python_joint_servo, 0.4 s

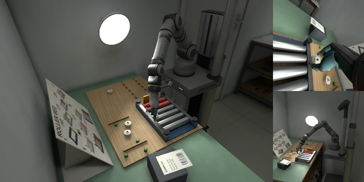R joints -5 33 27 99 3 17 -28, 495 284 90, 0 0 -100, 65 76 0, 16, tips 13 19 104, 14 58 105, 5 37 53. Torso joints 477. Base. Camera 851 795 647, -38 -74 -55, -88 48 -4
arm.servo_j([-0.096, 0.576, 0.471, 1.722, 0.048, 0.298, -0.487])
arm.gripper.move(0.016)
arm.move_thumb(0.013, 0.019, 0.104)
arm.move_index(0.014, 0.058, 0.105)
arm.move_middle(0.005, 0.037, 0.053)
torso.move(0.477)
base.move(0.000, 0.000, 0.000)

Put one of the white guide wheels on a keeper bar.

arm.servo_j([-0.099, 0.603, 0.467, 1.728, 0.042, 0.268, -0.493])
arm.gripper.move(0.001)
arm.move_thumb(0.015, 0.033, 0.101)
arm.move_index(0.015, 0.046, 0.102)
arm.move_middle(0.005, 0.038, 0.052)
